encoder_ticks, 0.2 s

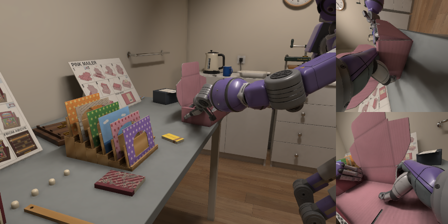R joints 45 18 -8 87 72 -37 -4, 612 -111 817, 28 77 -57, 93 -7 36, 68, tips 30 9 124, 20 94 125, 4 91 125, -13 87 122. L joints 92 39 -79 77 117 -28 -116, 652 76 831, 74 -23 -64, 26 96 -4, 11, tips 13 -34 123, 21 -61 125, 4 -59 125, -12 -58 121. Torso joints 379. Base. Camera 400 1109 1146, 31 -91 -27, -95 -32 0
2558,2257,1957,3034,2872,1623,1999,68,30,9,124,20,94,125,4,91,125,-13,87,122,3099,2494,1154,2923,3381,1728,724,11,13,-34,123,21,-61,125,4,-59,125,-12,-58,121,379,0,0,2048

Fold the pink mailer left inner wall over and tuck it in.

2560,2253,1953,3019,2879,1630,1969,75,15,2,124,21,93,125,4,91,125,-13,87,122,3076,2492,1159,2923,3371,1759,693,0,16,-49,118,21,-54,122,4,-55,123,-12,-56,120,379,0,0,2048
